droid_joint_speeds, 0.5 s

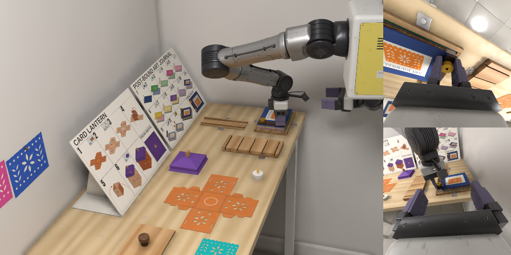R joints 12 11 -63 106 55 -19 142, 309 181 965, 21 97 -6, 98 -21 0, 94. L joints 29 75 -74 125 51 -65 -29, 289 360 871, 0 0 -100, -100 -7 0, 24. Torso joints 446. Base. Camera -1720 342 1937, 86 16 -47, 15 -99 -6

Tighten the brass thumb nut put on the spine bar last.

[0.00, 0.00, 0.00, 0.00, 0.00, 0.00, 0.00, 0.00, 0.15, 0.00, -0.17, -0.01, 0.02, 0.03, -2.07, 0.87, 0.000, 0.000, 0.000, 0.000]
